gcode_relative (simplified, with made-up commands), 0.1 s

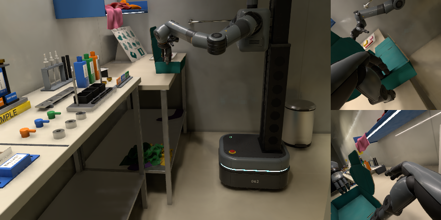R 637 -262 948, -26 86 -45, 88 40 26, 96, tips 17 -13 122, 29 105 124, 6 107 124, -18 107 121. L 555 140 886, 2 -12 -99, -4 99 -12, 41, tips 16 -18 124, 26 -75 124, 6 -75 123, -15 -76 121. Base. Camera 264 1885 1187, 17 -93 -33, -98 -16 -5

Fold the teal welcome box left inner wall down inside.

T1 G91 G1 X-0.7 Y-5.4 Z-0.8 A-4.9 B-2.6 C2.3 S96.0
T2 G91 G1 X0.0 Y0.0 Z0.0 A0.0 B0.0 C0.0 S41.7
